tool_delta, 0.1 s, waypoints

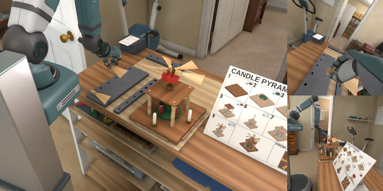R -154 657 1031, -16 96 23, 73 -4 68, 7, tips 15 37 124, 24 59 125, 6 59 125. Base. Camera 843, 0 63 78, 100 1 0

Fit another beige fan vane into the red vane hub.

R478512447497499510493t502515495i498493498m500493497 B500500500
